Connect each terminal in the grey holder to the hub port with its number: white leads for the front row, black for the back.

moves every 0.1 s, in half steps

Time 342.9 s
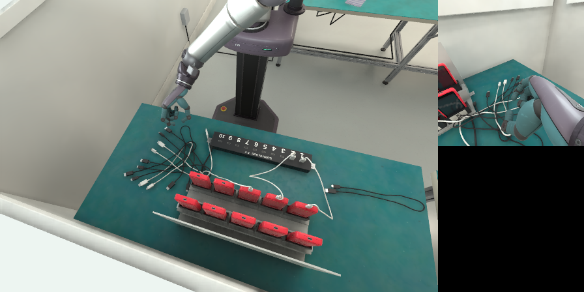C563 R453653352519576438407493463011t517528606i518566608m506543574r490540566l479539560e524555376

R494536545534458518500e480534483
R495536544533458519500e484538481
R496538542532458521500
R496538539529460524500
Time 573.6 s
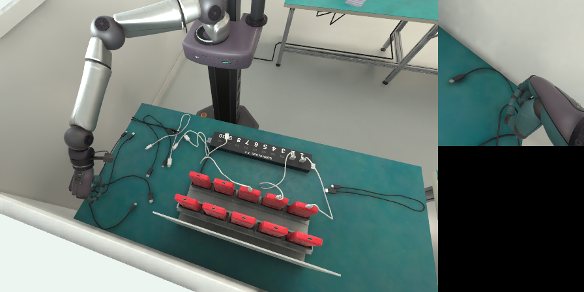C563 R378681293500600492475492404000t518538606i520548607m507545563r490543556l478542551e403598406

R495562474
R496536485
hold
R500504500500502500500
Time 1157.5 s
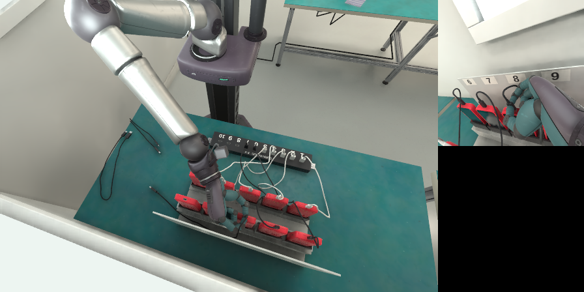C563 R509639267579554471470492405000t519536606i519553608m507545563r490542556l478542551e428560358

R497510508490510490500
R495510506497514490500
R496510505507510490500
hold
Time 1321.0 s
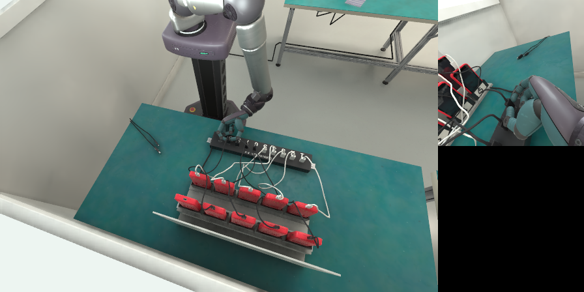C563 R498676344488548413401503515003t517535606i518562609m506545562r490543556l478542551e510570386

R494500501500492500500
R493500502499500502500
R495502504497512500500
R496500505497520500500
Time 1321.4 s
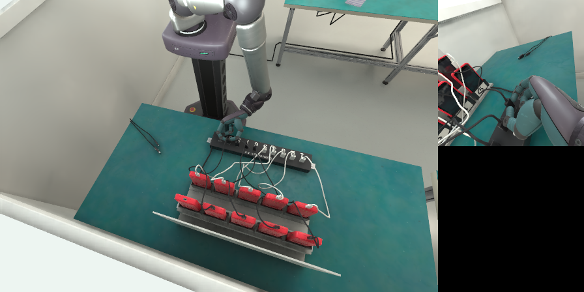C563 R498676344488547413401502515003t518535606i518561609m506545562r490543556l478542551e510569386

R500500507498524499500
R502500507500526500500
R505502506500524500500
R506502505500518500500
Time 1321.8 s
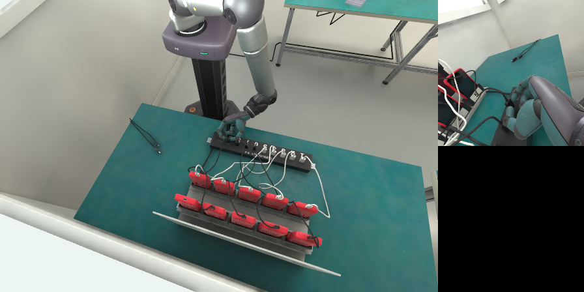C563 R498676345477547415404502527003t518535606i518561609m506545562r490544556l478542551e509571385

R506502505500508500500
R506500502500498500500
R504500501500488500500e511498508
R501500498498482499500
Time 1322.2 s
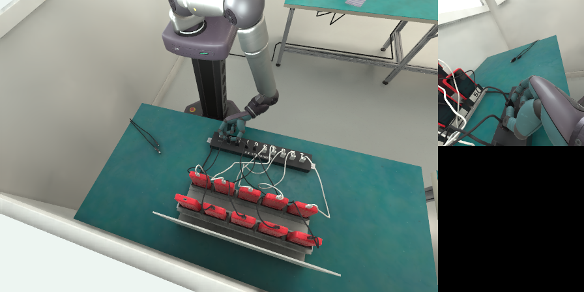C563 R498676345477548415404502527003t518535606i518561609m506545562r490544556l478542551e509572385

R498502499498484499500
R494502501
R494504501
hold
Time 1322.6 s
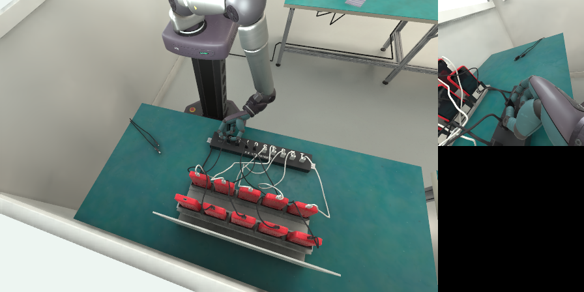C563 R498676345482547414402502521003t518535606i518561609m506545562r490543556l478542551e510570386

hold
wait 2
R496502502
R496498502t500518488i504482489
R497496500
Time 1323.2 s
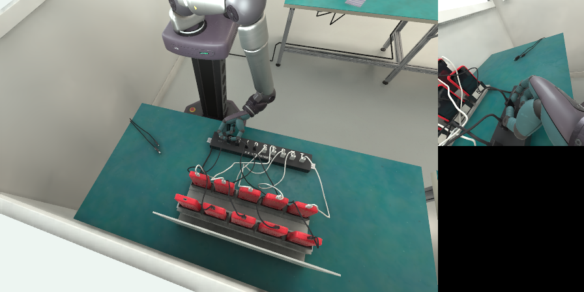C563 R498676345482547414402502521003t518535606i518561609m506545562r490543556l478542551e510570386

R497494500
R497494500
Rt501517490i504484490
Rt501512493i503488493r499500499
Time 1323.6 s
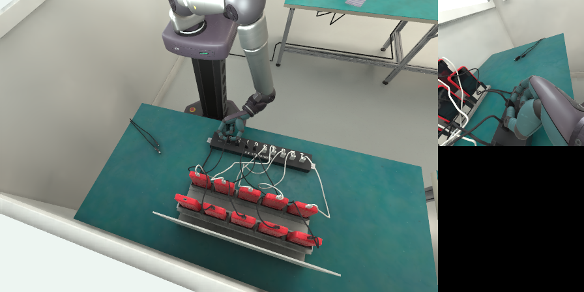C563 R498676344482547414402502521003t516535606i518562609m506545562r490543556l478542551e510570386

Rt501508495i502491495
hold
hold
hold
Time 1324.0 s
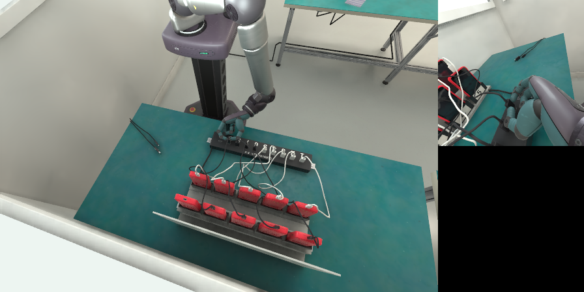C563 R498676344482547414402502521003t516535606i518561609m506545562r489543555l478542551e510570386

hold
R498498503495500496500
R498496503492502494500
R498496503489508494500
R500496503491514496500
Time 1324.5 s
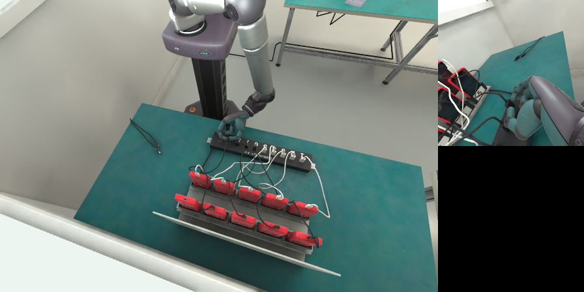C563 R498675344483545412403505522003t516535606i518561609m506545562r489543555l478542551e510570386

R500498503494514498500
hold
hold
hold
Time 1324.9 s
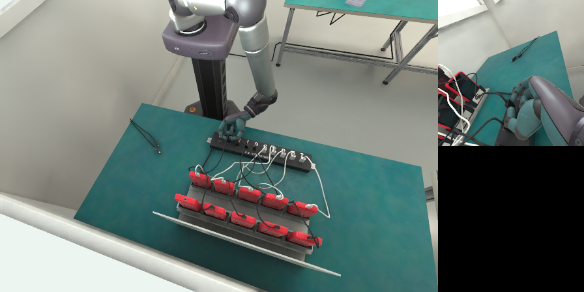C563 R498675344478543412404506528003t516535606i518561609m506545562r489543555l478542551e510571386

hold
R499502502500506503500
R500504503499508504500
R500506503499508504500
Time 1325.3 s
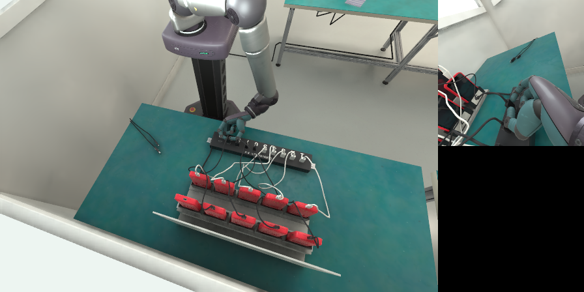C563 R498676344475543413405505530003t516535606i518561609m506545562r489543555l478542551e511572386

R500506503
Rt502510495i502490494
R498506503t502512494i502488493
Rt502514492i502486491
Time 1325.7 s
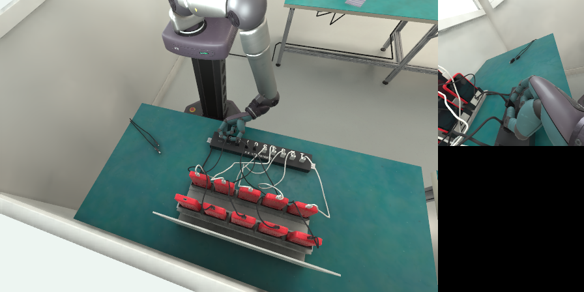C563 R498676345473542413405504531003t516535606i518561608m506545562r489543555l478542551e511573386

Rt503516491i503485490r501500500
Rt503517490i504483489
Rt503518489
hold
hold
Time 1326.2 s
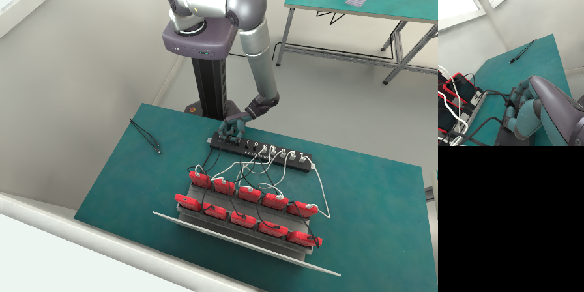C563 R498676345473543414405504531003t517535606i518561608m506545562r490543555l478542551e511573386

R500502503
R500498503
R500496503
R500494503498500499500
R499494504
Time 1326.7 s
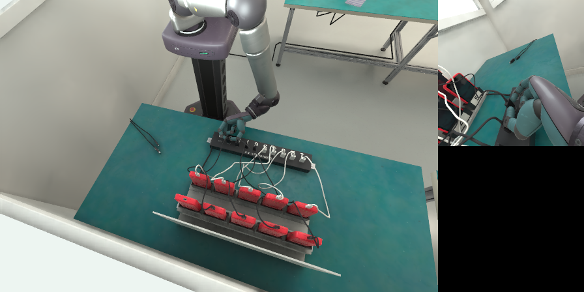C563 R498676345473543414405504531003t517535606i518561608m506545562r490543555l478542551e511573386

R499494504501500498500
R499498504t502514492i503486491
R499502502t501510495i502490494
R499504502t501508496i502491495
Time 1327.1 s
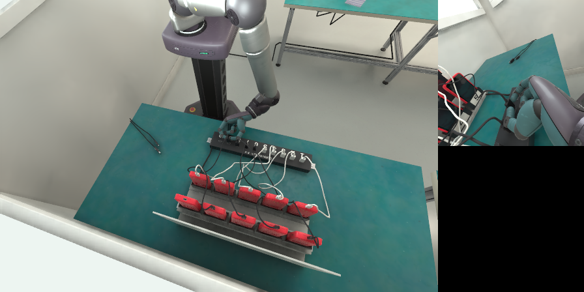C563 R498676345473544414405504531003t517535606i518561608m506545562r490543555l478542551e511572386

R499506502
R499506502t501510495
Rt501511494i502489493
Rt501513493i502487492
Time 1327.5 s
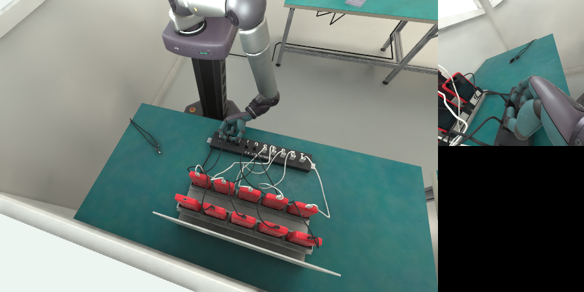C563 R498676345473544414405504531003t517535606i518561608m506545562r490543555l478542551e511573386

Rt502515492i503486491
Rt502517491i503484490
Rt503518489i503483488
R499504502
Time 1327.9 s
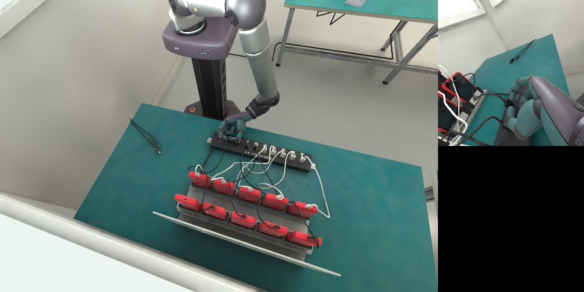C563 R498676345473544414405504531002t516536606i521561608m506545562r490543555l478542551e511573385

hold
hold
R499504502500500500500
hold
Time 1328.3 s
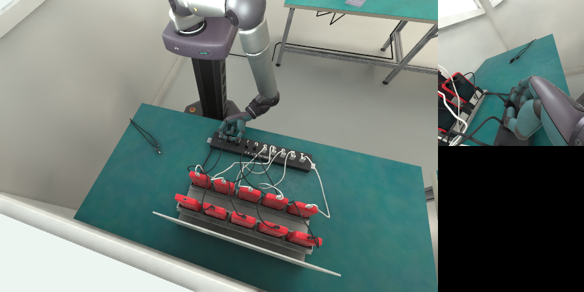C563 R498676345473544414405504532003t516535607i519561608m506545562r490543555l478542551e510573385

hold
hold
R499504502498500499500
hold
R499500502
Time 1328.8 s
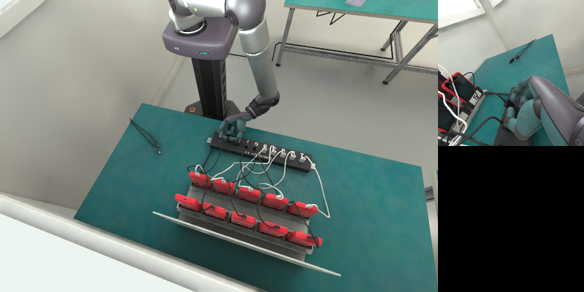C563 R498676345473544414405504532003t516535607i519561608m506545562r490543555l478542551e510573385

R499498502
R499494502t504519488i503483490
R499494502497500500500
R499494502494500501500i503484491
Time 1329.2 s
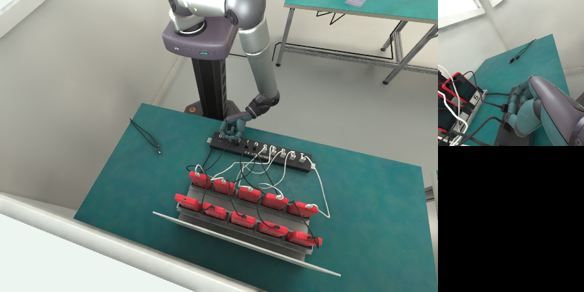C563 R498676345473544414405504532000t518542603i520553603m506545562r490543555l478542551e510572385

Rt502511494i502491496
Rt502512494
Rt500497503i500500504m500498512r500497511l501497509
Rt500500503i500499504
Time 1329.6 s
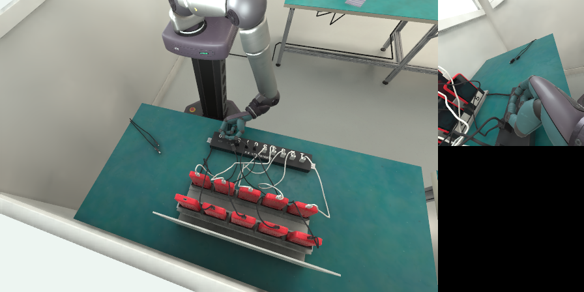C563 R498675345473542414405504532000t518541605i519553607m506543569r490541561l479540555e511572386

Rt500501502i500498502
Rt501505498i501496498m500501502r500500501l500500501
Rm500500497r500500497l501500497
R498496503500494500500t500503498i500498498
R494492505503480500500m500500497r500500497
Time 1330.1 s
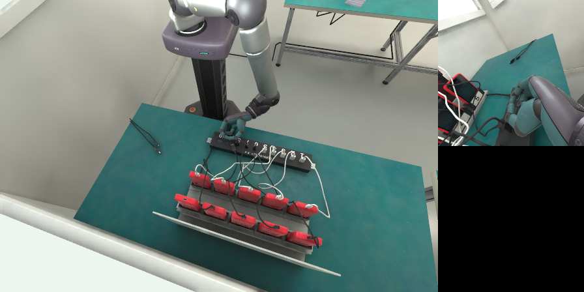C563 R498675345473543413405504531000t518542606i520553607m506543571r490540563l479539557e511572386

R490486507503466500500i500498499m500500497r500501498l500501498
R487484508506456499500
R487484508507450500500t501502499m500501498r500501499
R487486508507448500500i500498499
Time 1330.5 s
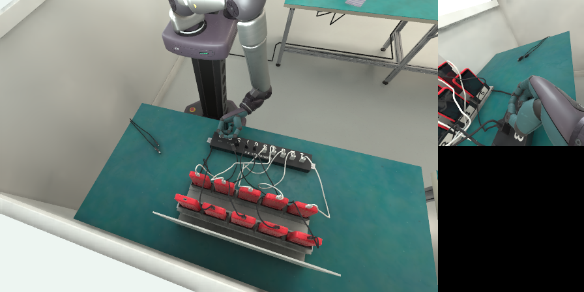C563 R497673345491545411401504512000t517542606i519553608m506543568r490541561l479540555e510567388

R488488506507446500500
R489488504507446500500
R490490503508446503500t500502499
R491490498508446503500
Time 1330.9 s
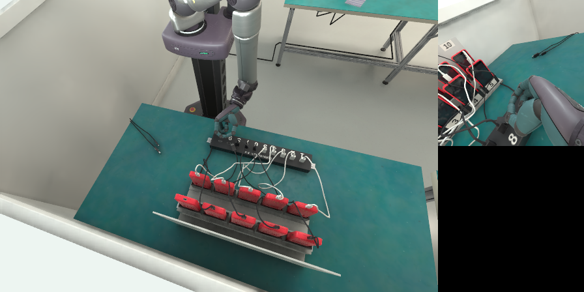C563 R497672345515548414401503484000t517542606i519553608m506544568r491541561l479540555e509562389

R492490497506446505500t500500499i500500499m500500501
R494492495506448502500t499492502i499509501m500500502r499500501l500500502
R496494495505448504500t499480502i498519501m500499505r499500502
R496496495506448505500t498478500i498520500m500500505r500500502
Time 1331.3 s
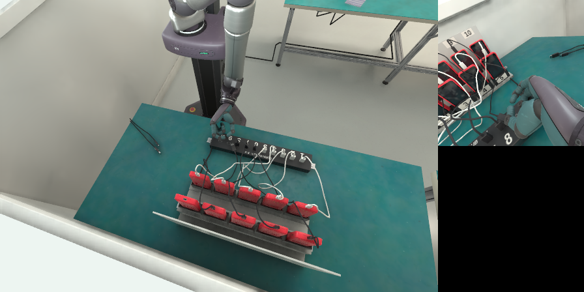C563 R497671345537551423409502458004t516534608i518562608m507544570r490541562l479540556e507560389

R499498494506446505500t499483499i498516499m500500504r500500502l500500502
R498498493506446505500t500490500r500500502
R499500492506446505500t500496500r500500502
R500500493504446505500r500500502l500499501e476502482
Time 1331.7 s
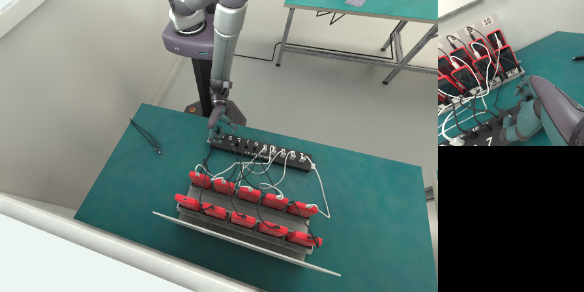C563 R497671344556555437424502435030t516516608i516578607m506544574r490541565l479540558e503559386

R502502491504446505500t500501499i500499500
R502502491502446507500i500499500
R502504491502446507500l501500501
R502504491502446507500
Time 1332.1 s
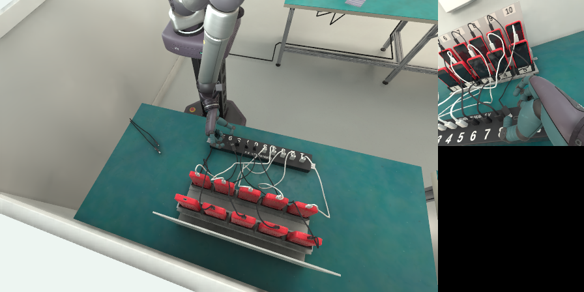C563 R498672343569558456445501416029t516517607i516577607m506544574r490541566l479539559e498560384

R504504491502446507500
R504504491502446507500e475506484
R504504491501446508500r500499500e478508486
R504504491500446507500e482512487
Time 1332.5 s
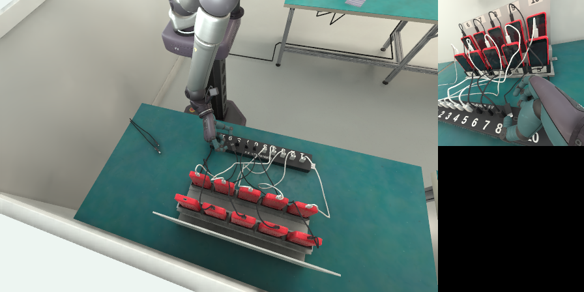C563 R500673342576561477471501404028t516517607i516577607m506544574r490541566l479539560e494561381

R507506490500446507500e485514487
R513510489500448507500
R514512491501456506500
R509510494499470504500
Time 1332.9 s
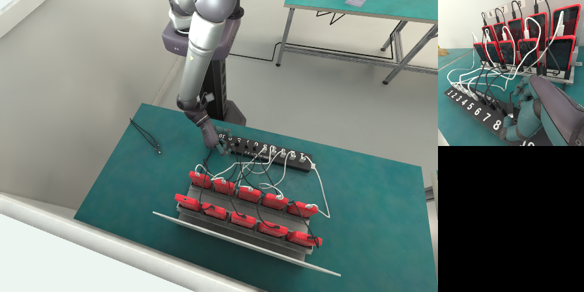C563 R501674340577564498497500400028t516517607i516577607m506544574r490540566l479539560e492563379

hold
hold
R499500502500498500500
hold
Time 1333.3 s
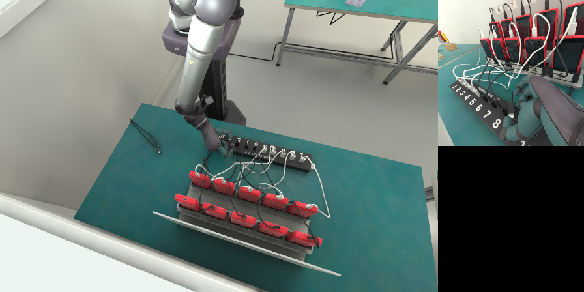C563 R502675340576564503504500400028t516517607i516577607m506544574r490540566l479539560e492564378

hold
R504512501
R507526500500498500500
R509534502
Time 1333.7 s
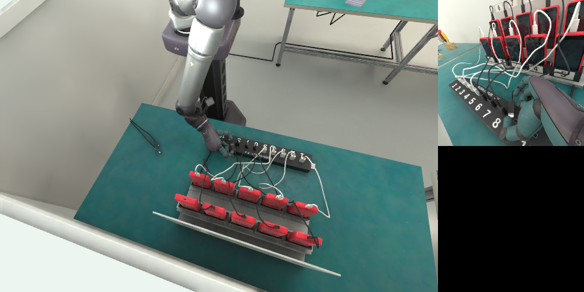C563 R503677340576564504505500400028t516517607i516577607m506544574r490540566l479539560e492566378

R506534502
R503522502
hold
Rt501505500i501495500
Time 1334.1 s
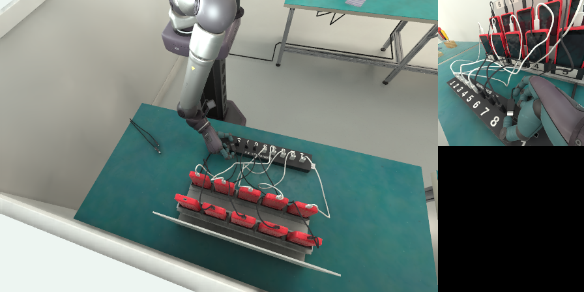C563 R503680340576565504505500400028t516517607i516577607m506544574r490540565l480539558e492568377

hold
Ri501495500
Rt500502500i500495500
Rt500502500i500495500
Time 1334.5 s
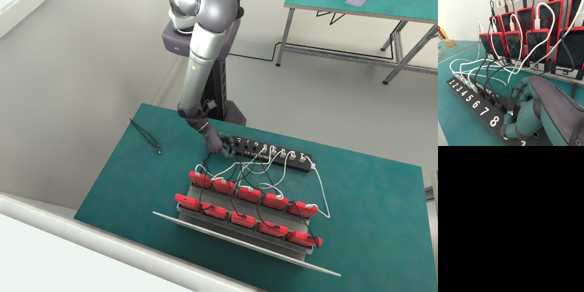C563 R503680340575566504506500400020t517522607i517571608m506544574r490540565l480539558e492568377

Rt500499500i499500500
Rt500500499i500498499r500501500l499500501
Rt500503498i501496498m500500497r500501498l499500499
Rt500505499i501494498r500500497l499500498
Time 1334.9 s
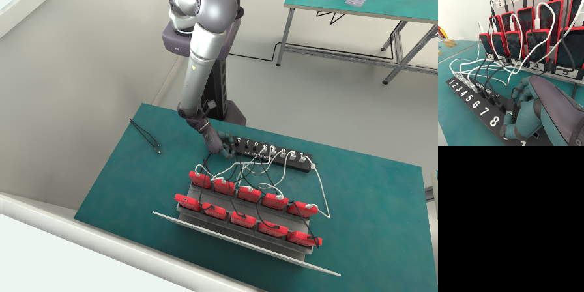C563 R503680339575566504506500400020t517521606i517570607m507544572r491540564l480540557e492568377

Rt500505499m500500497l499500498
Rt500507498i501492498m500500497r499500497l499500498
Rm500500497l500500498
Rm500500497r500500497l500500498
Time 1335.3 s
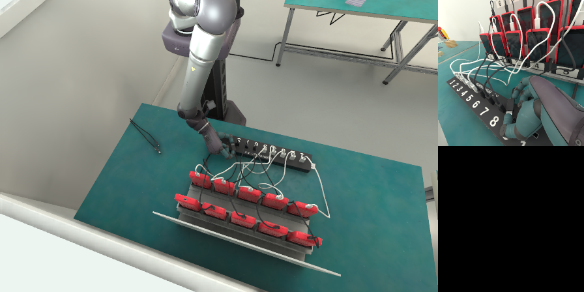C563 R503680339576565504506500400020t517522607i517570607m507544569r490540561l479540554e492569377

Rm500500497r500501497l500500498
hold
Rm500500497r500501498l499501498
hold
R499500504
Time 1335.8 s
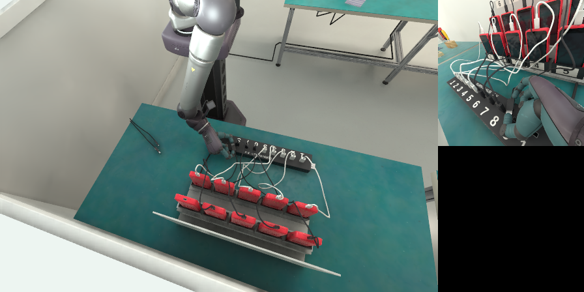C563 R503680340576565504506500400020t517522607i517570607m507544564r490541557l479542551e492569376

R498490503m500501498r499501499
R485482507e498488503
R465476511e487484501
R449474515498498506500t500504498i501494498r500501499e490482503
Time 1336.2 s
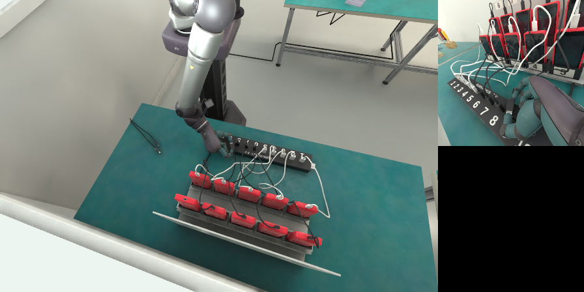C563 R501678340576565504505500400020t517522607i517570608m507545563r490542557l478542551e491568377

R444478516497492518500t499502499i500496499r500501500
R447480515495484531500m500500502l500500501
R451484516492480541500r500500502
R452488514490476544500m500499502l501499502
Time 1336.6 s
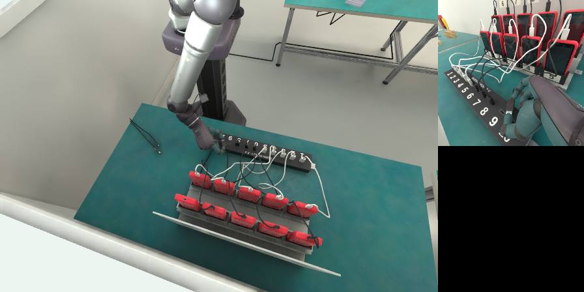C563 R492676343565576507513499401020t517522607i517570608m507545565r490542558l478542552e492564379

R451490516488476546500
R451494516486476547500e539484528
R451494516484476545500e541488528
R451496516481478546500
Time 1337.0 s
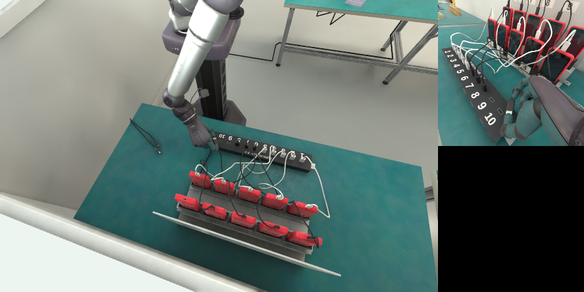C563 R484676345544589508526496403020t517522607i517570608m507544565r490542558l479541553e497560383

R450498518481478546500
R450500518478478546500
R450500518478478546500
R450502518477478545500
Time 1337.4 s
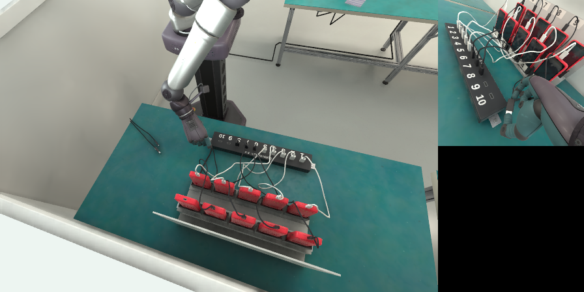C563 R476676347521598502538494408020t517522607i517570608m507544565r490542558l479541553e503560386

R449504519475478544500e545526516
R449506519474478543500e546536512
R450508520472478541500e546546509
R450508520470480540500e542552506
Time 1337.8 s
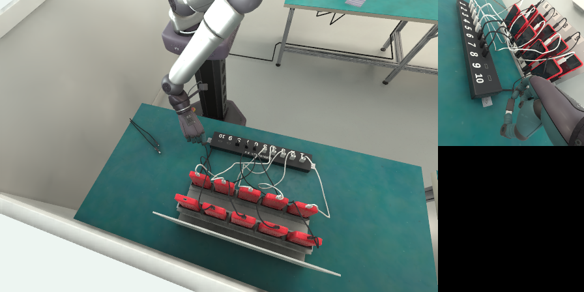C563 R468677349499599490550492414020t517522607i517570608m507544565r490542558l479541553e510564389

R449510522469480539500e540562502
R447512521467480538500
R449514522466480540500
R450516520464480538500
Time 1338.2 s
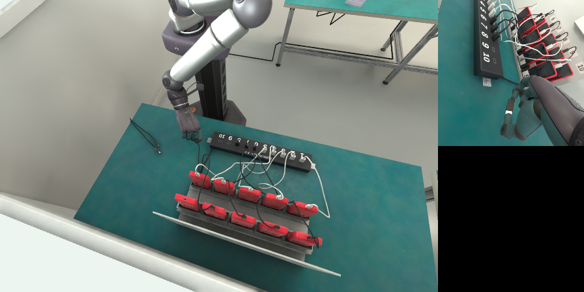C563 R460679351481594472561489421020t517522607i517570608m507544565r490542558l479541553e515574388

R452516522463480537500
R453518520462480534500
R453520520461480533500e500614483
R453524520466484530500e491612481
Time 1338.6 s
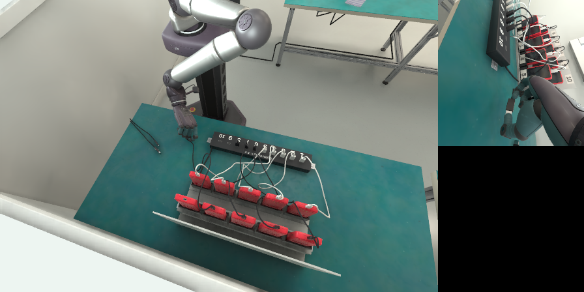C563 R452681353469582453571487431020t517522607i517570608m507544565r490542558l479541553e517589386

R454528518475488521500m500500501
R461524516
hold
R485508507
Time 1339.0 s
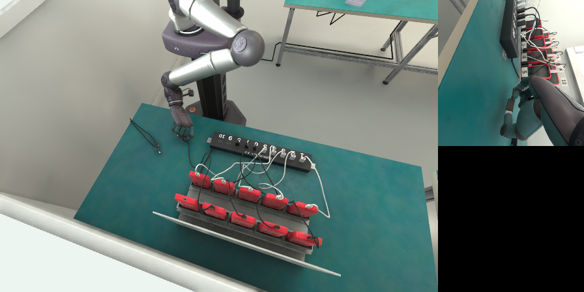C563 R447685355465576445574486435020t517522607i517570608m507544566r490542558l479541553e514601383

R495502504497500500500
hold
hold
hold
hold
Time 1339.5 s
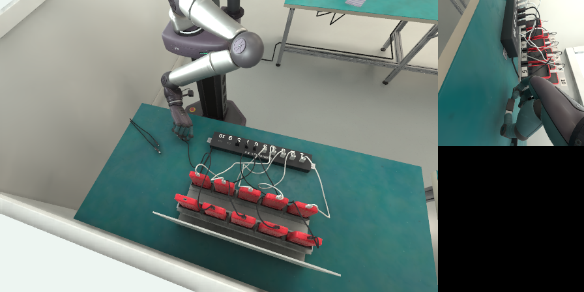C563 R446685355465575444574486435020t517522607i517570608m507544566r490542558l479541553e513602383

R499502504492500511500
R499506504481500523500
R501510506471500533500
R502510504470500535500
